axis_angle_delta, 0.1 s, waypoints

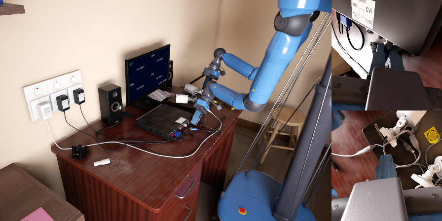R 501 -60 124, 14 43 -89, 95 -32 0, 0. L 436 176 20, 6 69 -72, -1 -72 -69, 11. Base. Camera -55 1230 708, 48 -74 -48, -83 -56 3

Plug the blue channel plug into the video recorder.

right position: 0.0 0.0 0.1; rotation: -0.74 -0.27 -0.61 0.7; gripper: 0.1
left position: 0.0 0.0 0.0; rotation: -0.91 0.16 0.38 0.5; gripper: 2.0
base: 0.0 0.0 0.0
